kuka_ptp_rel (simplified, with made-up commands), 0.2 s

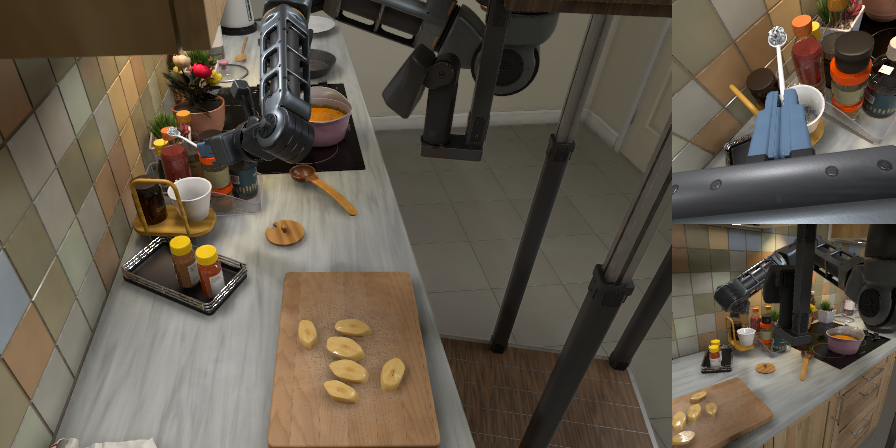R joints 8 109 -111 117 51 -110 -40, 837 211 1144, 81 -42 -42, -49 -87 -9, 4. Torso joints 398. Camera 460 970 1604, 14 -78 -62, -98 -17 0

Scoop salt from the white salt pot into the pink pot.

PTP_REL {A1 -0.09, A2 -0.34, A3 -0.24, A4 -0.12, A5 -0.31, A6 -0.01, A7 0.11}
GRIP(0.0)
SET_torso({t1 19.4})
